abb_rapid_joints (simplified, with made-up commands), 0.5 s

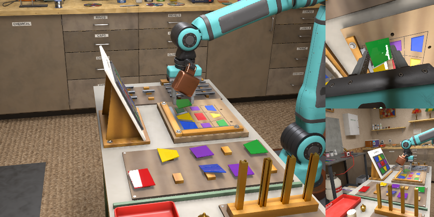R joints 14 -7 116 0 70 -88, 557 -119 32, 0 0 -100, -96 27 0, 52. Camera 1216 969 571, -43 -80 -41, -89 46 1
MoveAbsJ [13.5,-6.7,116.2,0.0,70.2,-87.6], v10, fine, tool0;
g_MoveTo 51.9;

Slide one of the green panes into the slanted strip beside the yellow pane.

MoveAbsJ [13.4,-6.3,117.3,0.1,68.8,-87.5], v10, fine, tool0;
g_MoveTo 46.6;
